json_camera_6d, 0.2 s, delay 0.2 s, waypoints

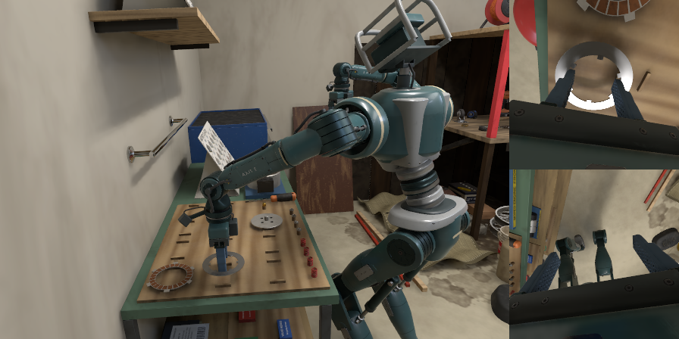R 380 -223 1455, 5 95 30, 79 -22 58, 110. L -83 237 858, 5 95 30, -4 -30 95, 56. Base. Camera 536, -5 -95 -30
{"right": {"position": [0.380, -0.223, 1.455], "rotation": [-0.615, -0.214, 0.759, 0.788, -0.221, 0.575], "gripper": 0.110}, "left": {"position": [-0.083, 0.237, 0.858], "rotation": [-0.998, 0.061, -0.025, -0.042, -0.297, 0.954], "gripper": 0.056}, "base": [0.000, 0.000, 0.000]}

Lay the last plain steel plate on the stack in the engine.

{"right": {"position": [0.380, -0.223, 1.456], "rotation": [-0.615, -0.214, 0.759, 0.788, -0.221, 0.575], "gripper": 0.110}, "left": {"position": [-0.071, 0.165, 0.920], "rotation": [-0.997, 0.064, -0.036, -0.054, -0.295, 0.954], "gripper": 0.060}, "base": [0.000, 0.000, 0.000]}
